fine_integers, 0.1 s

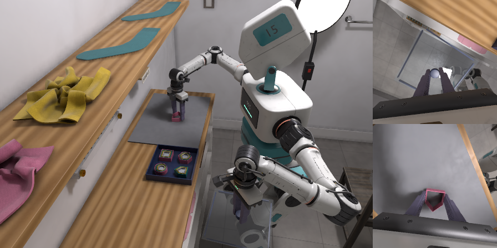R 413 -363 30, 0 0 -100, -52 86 0, 57. L 321 440 168, -1 0 -100, 25 -97 0, 29. Base. Camera 567 983 985, -12 -79 -60, -99 17 -3
41317,-36255,3016,8418,-30260,-20,5738,32082,44010,16819,31154,3904,-125,2868,0,0,0

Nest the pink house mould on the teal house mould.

41411,-35724,5916,8286,-30296,-20,5549,32072,44005,16884,31153,3903,-120,1890,-1,0,0
